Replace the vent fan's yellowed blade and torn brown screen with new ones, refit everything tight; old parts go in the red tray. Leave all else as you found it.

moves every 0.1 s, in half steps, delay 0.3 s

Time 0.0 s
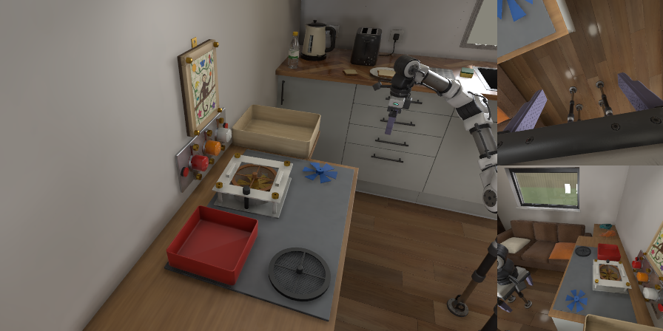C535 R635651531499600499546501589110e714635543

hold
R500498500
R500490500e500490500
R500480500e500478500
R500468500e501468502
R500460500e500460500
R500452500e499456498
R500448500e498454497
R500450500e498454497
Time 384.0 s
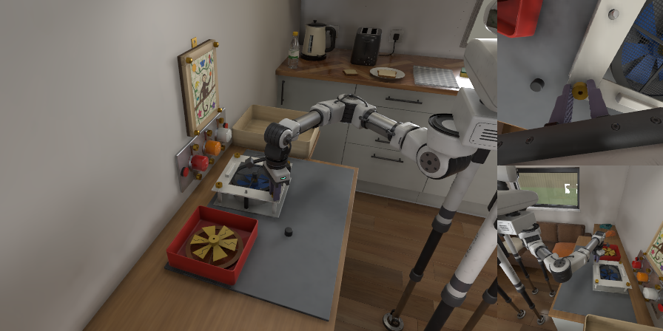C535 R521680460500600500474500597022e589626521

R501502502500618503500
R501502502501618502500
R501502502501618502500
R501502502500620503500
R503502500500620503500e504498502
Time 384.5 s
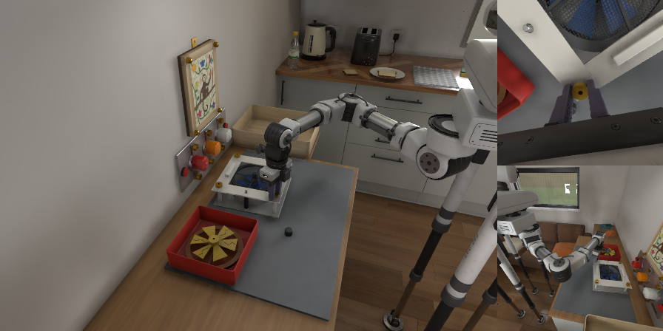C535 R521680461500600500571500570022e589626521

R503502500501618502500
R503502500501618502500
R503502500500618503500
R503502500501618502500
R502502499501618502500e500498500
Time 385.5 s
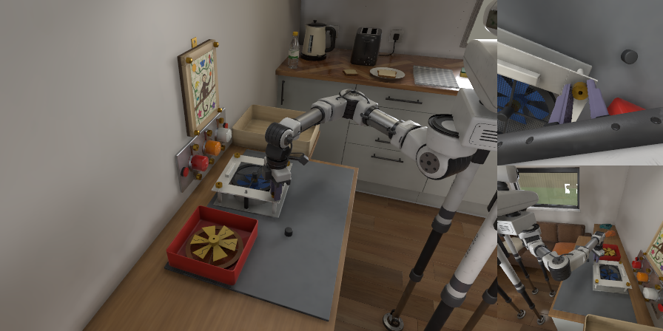C535 R522680461500600500523500403022e589622521

R500504497500618500500e499494498
R500504497500618500500
R499504498501618502500
R499504498500618503500
R499504498500618503500e503490500
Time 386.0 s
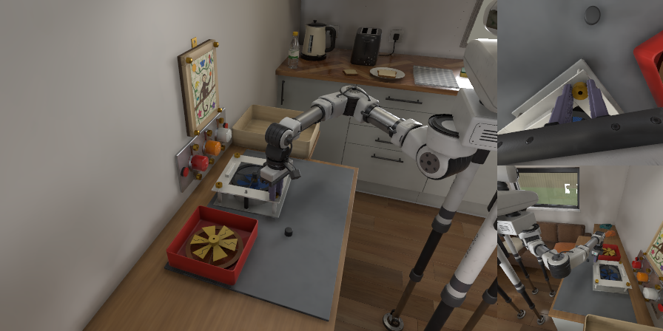C535 R522680460500600500427500432022e589619521

R499504498498610501500
R500504500500572500500
hold
hold
hold
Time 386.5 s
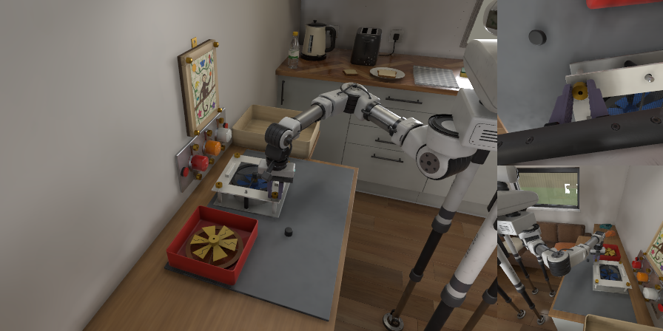C535 R521680460500600500404500529022e589616520

R500500500500500500500
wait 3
R500500500500500500510
R500500500500500500508
hold
hold
R500500500500482500500
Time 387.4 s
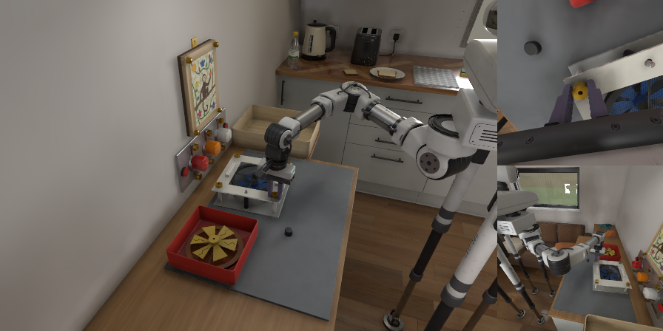C535 R521680460500600500409500541025e589615520

R500502500500438500500
R500502500500400500500
R500502500500384500500
R500500500500382500500
R500500500502382499500
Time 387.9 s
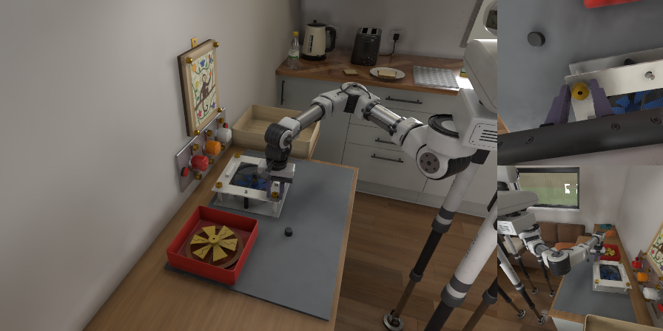C535 R521681460500600500401500514030e589616520

R500500500502382499500
R500500500500382500500e498518501
R501500502499382498500
R501500502500382500500
R500500500502382499500
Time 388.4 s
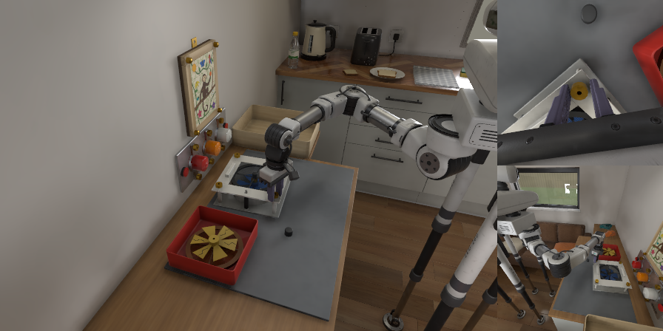C535 R521681460500600500439500421030e589619521

R500500500502382499500
R500500500502382499500
R500500500500382500500
R500500500499382498500e502516503
R500500500499382498500
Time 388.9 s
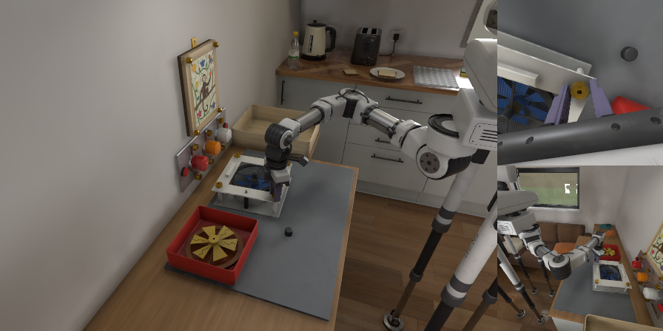C535 R522681460500600500539500408030e589621521

R500500500502382499500
R501500502502382499500
R501500502500382500500
R500500500499382498500
R500500500500382500500
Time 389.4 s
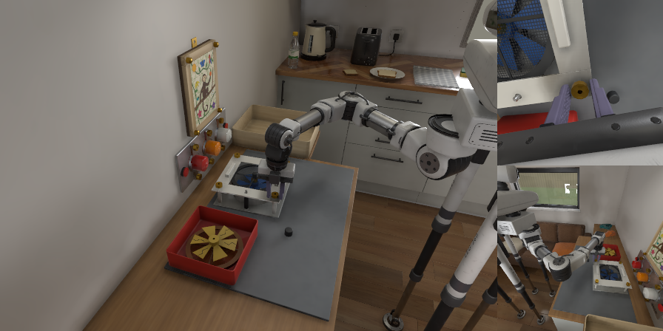C535 R522681460500600501599500489030e589624521

R500500500502382499500
R500500500502382499500
R500498500502382499500e501508502
R500500500500382500500
R501500502499382498500
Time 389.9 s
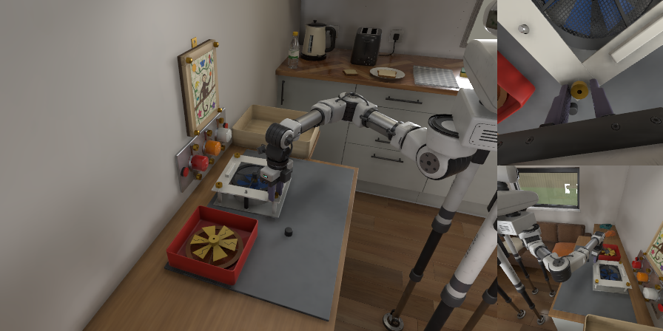C535 R522681461500600500558500581030e589625521

R500500500500400497500
R498500501502444499500
R500500500
R500500500500498500500
hold
